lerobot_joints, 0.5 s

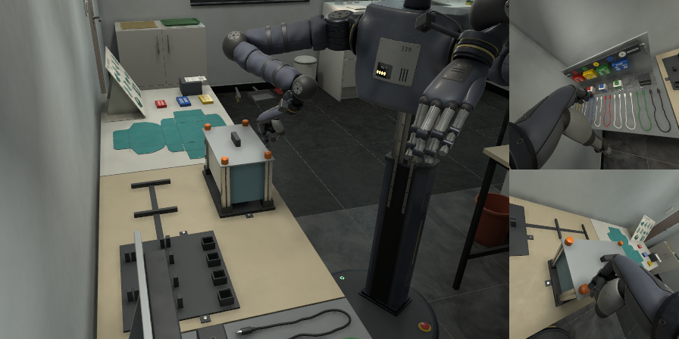R joints 76 52 -104 138 54 -116 162, 344 -267 1035, 0 0 -100, 27 -96 0, 0, tips 21 44 81, 17 48 125, 6 43 74, -10 40 66, -22 39 60. L joints 99 58 -72 92 75 -84 33, 599 330 1325, 0 0 -100, -100 0 0, 96, tips 15 12 123, 21 -106 124, 4 -106 125, -13 -107 122, -28 -104 102. Torso joints 849. Base. Camera 1279 595 1638, -63 -62 -48, -70 71 1
{"right_j1.pos": 75.6, "right_j2.pos": 52.3, "right_j3.pos": -104.1, "right_j4.pos": 138.4, "right_j5.pos": 53.8, "right_j6.pos": -115.7, "right_j7.pos": 161.9, "right_grip.pos": 0, "right_thumb_x.pos": 21.0, "right_thumb_y.pos": 44.3, "right_thumb_z.pos": 80.6, "right_index_x.pos": 17.1, "right_index_y.pos": 48.3, "right_index_z.pos": 124.6, "right_middle_x.pos": 6.3, "right_middle_y.pos": 43.5, "right_middle_z.pos": 74.4, "right_ring_x.pos": -10.0, "right_ring_y.pos": 40.0, "right_ring_z.pos": 66.3, "right_little_x.pos": -22.1, "right_little_y.pos": 38.5, "right_little_z.pos": 59.6, "left_j1.pos": 99.1, "left_j2.pos": 58.0, "left_j3.pos": -72.3, "left_j4.pos": 92.2, "left_j5.pos": 75.3, "left_j6.pos": -84.4, "left_j7.pos": 32.7, "left_grip.pos": 100, "left_thumb_x.pos": 15.1, "left_thumb_y.pos": 12.0, "left_thumb_z.pos": 123.1, "left_index_x.pos": 21.1, "left_index_y.pos": -105.7, "left_index_z.pos": 124.2, "left_middle_x.pos": 4.0, "left_middle_y.pos": -106.2, "left_middle_z.pos": 125.3, "left_ring_x.pos": -12.5, "left_ring_y.pos": -106.9, "left_ring_z.pos": 121.5, "left_little_x.pos": -28.1, "left_little_y.pos": -104.4, "left_little_z.pos": 102.2, "t1.pos": 849.4, "forward.pos": 0.0, "left.pos": 0.0, "turn_left.pos": 0.0}

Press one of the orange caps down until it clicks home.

{"right_j1.pos": 74.4, "right_j2.pos": 52.0, "right_j3.pos": -106.7, "right_j4.pos": 137.0, "right_j5.pos": 51.0, "right_j6.pos": -113.7, "right_j7.pos": 162.4, "right_grip.pos": 0, "right_thumb_x.pos": 20.9, "right_thumb_y.pos": 44.2, "right_thumb_z.pos": 80.6, "right_index_x.pos": 16.6, "right_index_y.pos": 49.2, "right_index_z.pos": 124.9, "right_middle_x.pos": 6.3, "right_middle_y.pos": 43.4, "right_middle_z.pos": 74.3, "right_ring_x.pos": -9.9, "right_ring_y.pos": 40.4, "right_ring_z.pos": 66.6, "right_little_x.pos": -21.9, "right_little_y.pos": 38.6, "right_little_z.pos": 60.2, "left_j1.pos": 99.0, "left_j2.pos": 58.0, "left_j3.pos": -72.3, "left_j4.pos": 92.3, "left_j5.pos": 75.3, "left_j6.pos": -84.3, "left_j7.pos": 32.8, "left_grip.pos": 100, "left_thumb_x.pos": 15.1, "left_thumb_y.pos": 12.0, "left_thumb_z.pos": 123.1, "left_index_x.pos": 21.1, "left_index_y.pos": -105.7, "left_index_z.pos": 124.2, "left_middle_x.pos": 4.0, "left_middle_y.pos": -106.2, "left_middle_z.pos": 125.3, "left_ring_x.pos": -12.5, "left_ring_y.pos": -106.9, "left_ring_z.pos": 121.6, "left_little_x.pos": -28.1, "left_little_y.pos": -104.4, "left_little_z.pos": 102.2, "t1.pos": 850.3, "forward.pos": -0.2, "left.pos": 0.0, "turn_left.pos": 0.0}
